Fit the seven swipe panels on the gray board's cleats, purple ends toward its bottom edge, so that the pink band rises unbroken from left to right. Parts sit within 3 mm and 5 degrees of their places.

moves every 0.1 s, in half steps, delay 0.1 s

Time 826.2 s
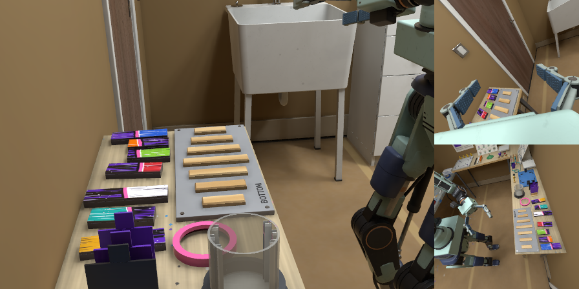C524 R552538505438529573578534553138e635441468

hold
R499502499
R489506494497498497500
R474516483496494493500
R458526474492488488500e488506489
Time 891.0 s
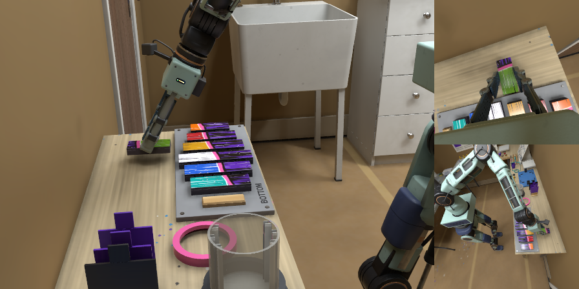C524 R462596489451587497497502600039e535484434

R541460474474558477500e528458478
R546470467473568473500e526474466
R543476461475572472500e524490460
R536482457478574472500e520504456
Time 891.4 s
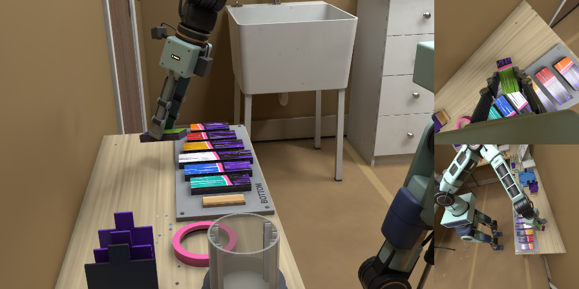C524 R470588483466594498541517590039e541475429

R534486454482574473500
R534492454486576472500
R529496455489578472500
R527496455493578474500
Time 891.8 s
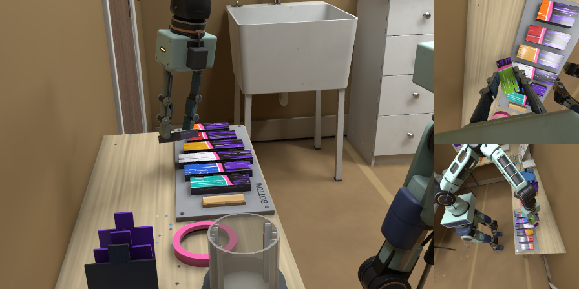C524 R478585473485599500585514551039e545477420

R525498453496578474500
R525498453501578475500
R525500453504578475500e500544473
R524500452508578476500e500544476
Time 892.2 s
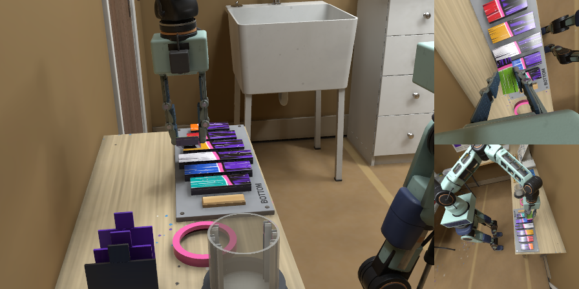C524 R484584463504600502600496495039e546484413

R524502452511578477500e498540483
R525502450514578477500e496540487
R525504450518578476500
R525506450523576477500
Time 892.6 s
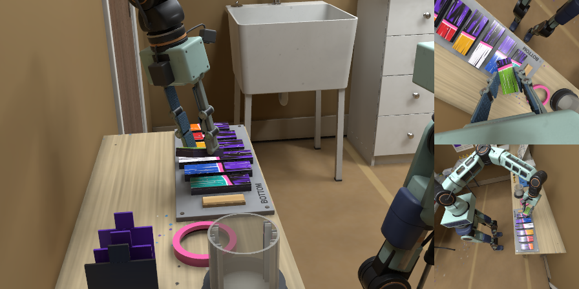C524 R489585453523597503578483440039e546493408

R526510448525574477500
R526518448528570480500
R525526450530566479500
R518532466525554483500
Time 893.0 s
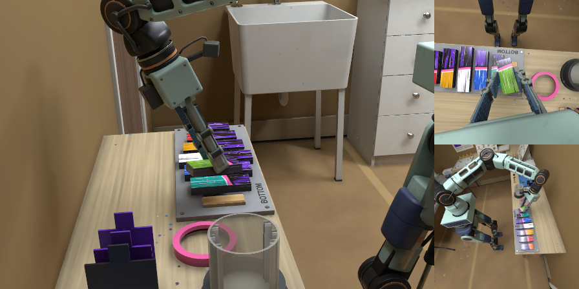C524 R495588441541591505533490406039e545502406

R510532481519540488500
R505520493510522494500
R501506499
hold
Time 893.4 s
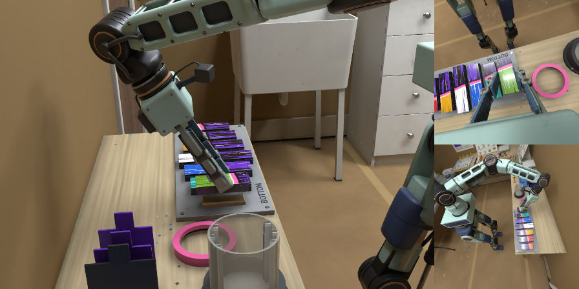C524 R497593437550587505509500400039e543510408

hold
R499512499
R500524497501498501500
R500526500
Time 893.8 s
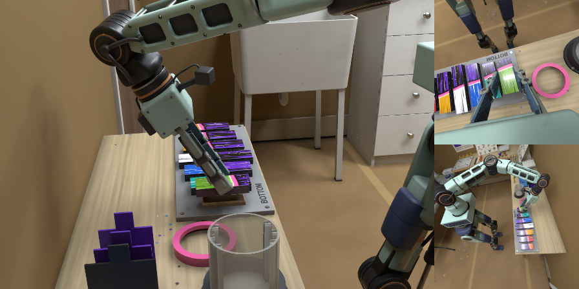C524 R497595437549587505509500400039e543511408

R500520500
R500518500
R500516500
R500516500
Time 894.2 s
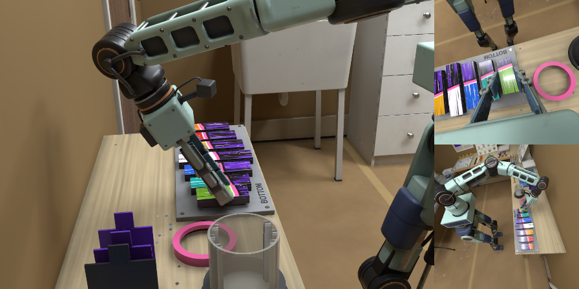C524 R497599437549587505510501400039e543513408

R499516501
hold
hold
R499508501500500500510
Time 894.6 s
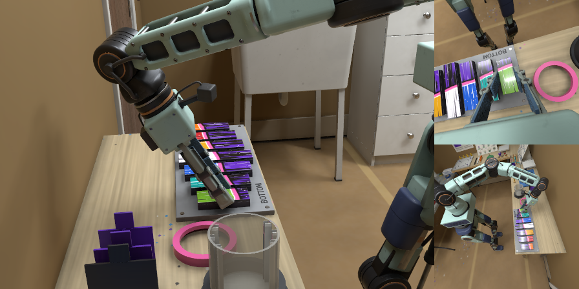C524 R498601437549587505510500400039e543514408

R499508501500500500504
hold
hold
R500500500
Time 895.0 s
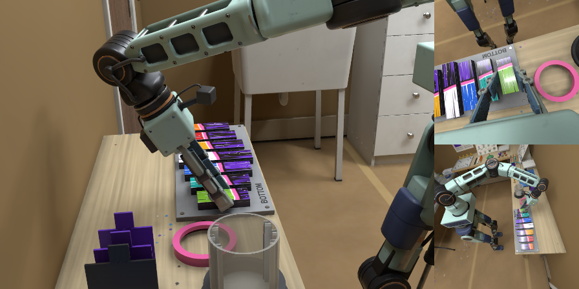C524 R497602437549587505510500400043e542515408

hold
hold
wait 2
R500484500
R500466500
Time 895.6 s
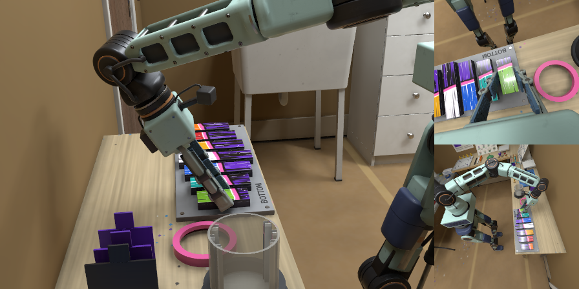C524 R497602437549587505510500400043e543515408

R507448502
R515434502
R528414504e530452471
R541404507
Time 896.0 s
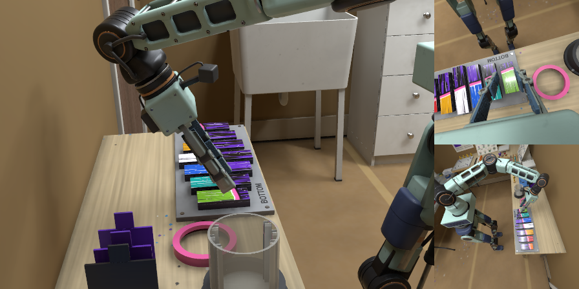C524 R499591438549587505510500400043e545508406

R539414505
R529434506
R514464504
R506490500
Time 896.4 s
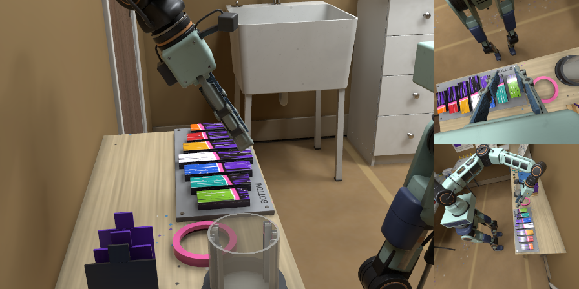C524 R507573439548587505510500400043e551497400

hold
hold
hold
hold
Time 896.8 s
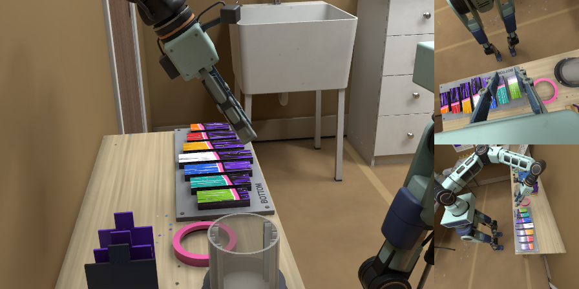C524 R507572439549587505510501400043e552496400

hold
hold
hold
hold
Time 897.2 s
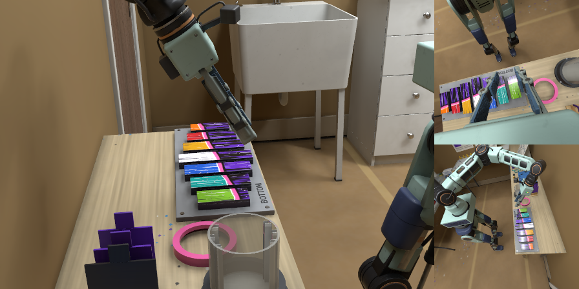C524 R507572439549587505510501400043e552497400

hold
hold
hold
hold
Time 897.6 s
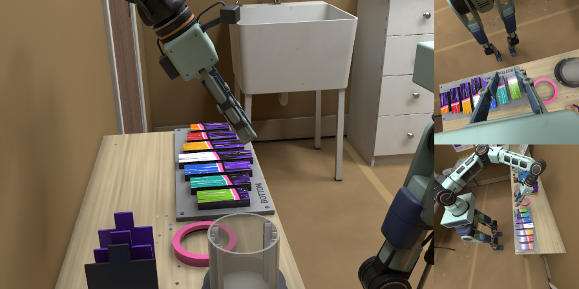C524 R507572439549587505510501400043e552497400

done
